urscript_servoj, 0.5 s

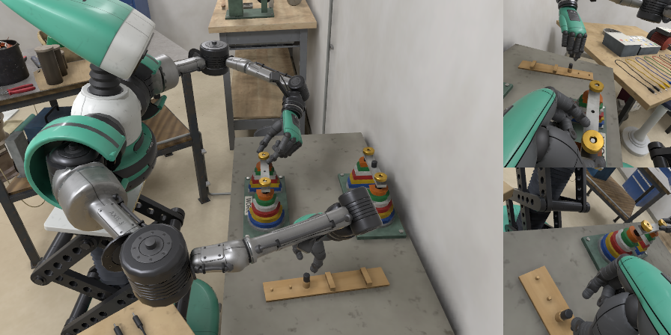R joints 91 53 -78 75 120 -101 -100, 502 -271 904, 0 0 -100, -59 81 0, 15, tips 15 26 124, 15 68 125, 6 43 74, -10 40 66, -21 39 59. L joints 99 50 -95 94 147 -67 -20, 426 61 957, -69 -31 -65, -41 91 -1, 27, tips 15 -18 124, 15 -75 126, 6 -43 73, -10 -40 63, -22 -39 57. Torso joints 197. Base. Camera 423 -850 1531, -3 83 -56, 100 1 -5
servoj([1.5905, 0.9324, -1.3571, 1.3165, 2.0914, -1.7652, -1.7497]) # right
rq_move(215) # right
set_thumb([0.015, 0.026, 0.124]) # right
set_index([0.015, 0.068, 0.125]) # right
set_middle([0.006, 0.043, 0.074]) # right
set_ring([-0.010, 0.040, 0.066]) # right
set_little([-0.021, 0.039, 0.059]) # right
servoj([1.7336, 0.8801, -1.6518, 1.6472, 2.5740, -1.1773, -0.3575]) # left
rq_move(184) # left
set_thumb([0.015, -0.018, 0.124]) # left
set_index([0.015, -0.075, 0.126]) # left
set_middle([0.006, -0.043, 0.073]) # left
set_ring([-0.010, -0.040, 0.063]) # left
set_little([-0.022, -0.039, 0.057]) # left
set_torso([0.197])
set_base([0.000, 0.000, 0.0000])

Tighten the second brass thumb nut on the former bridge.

servoj([1.5903, 0.9287, -1.3579, 1.3096, 2.0909, -1.7668, -1.7526]) # right
rq_move(214) # right
set_thumb([0.015, 0.025, 0.125]) # right
servoj([1.6797, 1.3237, -1.7022, 2.2008, 2.2120, -0.4174, 0.3552]) # left
set_middle([0.006, -0.043, 0.074]) # left
set_ring([-0.010, -0.040, 0.065]) # left
set_little([-0.021, -0.039, 0.059]) # left
